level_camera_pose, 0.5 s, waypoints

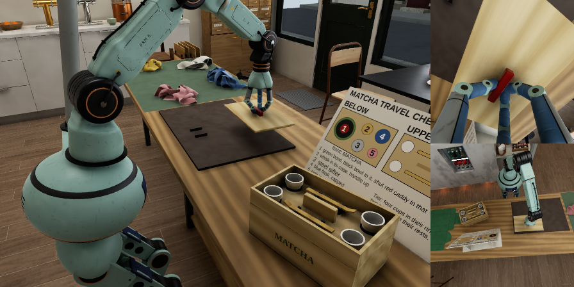R 152 467 1144, -2 100 -1, 93 3 38, 9, tips 0 -17 145, 5 9 141, -5 9 142. Base. Camera 583, -1 47 88, 100 2 0
R538617536498600499593503538009t500500500i500500500m500500500 B500500500

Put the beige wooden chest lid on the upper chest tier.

R540601514498600499591502542019t500529481i477481479m524481477
